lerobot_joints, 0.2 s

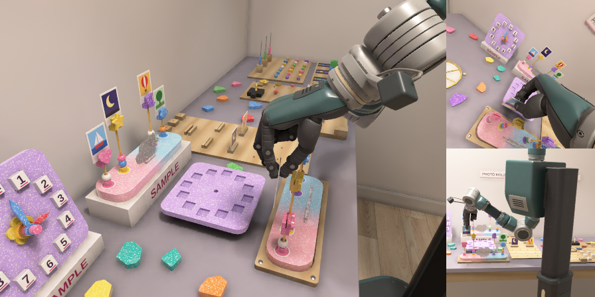R joints 30 -2 -48 105 -23 -115 65, 502 45 1000, 8 -4 -100, 85 -51 9, 0, tips 15 40 124, 23 51 125, 6 53 124, -10 42 56, -22 41 51. Torso joints 801. Base. Camera 669 381 1255, -20 -83 -52, -97 23 1
{"j1.pos": 30.1, "j2.pos": -2.3, "j3.pos": -47.9, "j4.pos": 105.5, "j5.pos": -22.8, "j6.pos": -115.1, "j7.pos": 65.3, "grip.pos": 0, "thumb_x.pos": 14.8, "thumb_y.pos": 39.7, "thumb_z.pos": 124.0, "index_x.pos": 23.2, "index_y.pos": 51.3, "index_z.pos": 125.2, "middle_x.pos": 6.2, "middle_y.pos": 53.0, "middle_z.pos": 124.4, "ring_x.pos": -10.2, "ring_y.pos": 41.9, "ring_z.pos": 56.0, "little_x.pos": -21.7, "little_y.pos": 41.4, "little_z.pos": 50.9, "t1.pos": 801.4, "forward.pos": 0.0, "left.pos": 0.0, "turn_left.pos": 0.0}

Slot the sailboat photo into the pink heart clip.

{"j1.pos": 29.9, "j2.pos": -4.0, "j3.pos": -50.0, "j4.pos": 103.8, "j5.pos": -23.6, "j6.pos": -115.5, "j7.pos": 67.4, "grip.pos": 0, "thumb_x.pos": 15.9, "thumb_y.pos": 46.4, "thumb_z.pos": 121.8, "index_x.pos": 22.7, "index_y.pos": 47.4, "index_z.pos": 123.9, "middle_x.pos": 6.0, "middle_y.pos": 50.7, "middle_z.pos": 123.3, "ring_x.pos": -10.5, "ring_y.pos": 42.2, "ring_z.pos": 55.9, "little_x.pos": -21.2, "little_y.pos": 41.4, "little_z.pos": 50.7, "t1.pos": 801.4, "forward.pos": 0.0, "left.pos": -0.1, "turn_left.pos": 0.0}
